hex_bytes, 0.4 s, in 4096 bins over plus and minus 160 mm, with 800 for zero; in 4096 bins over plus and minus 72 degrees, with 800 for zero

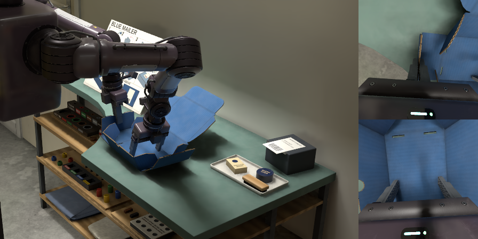R -89 884 1768, -21 92 32, 84 0 54, 89. L -192 846 1929, 12 99 4, 54 -3 -84, 3. Base. Camera 901, 1 40 92, 100 -3 0

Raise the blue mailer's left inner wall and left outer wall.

8008008008008008002FC81181473E80A8157FFFFF800800800
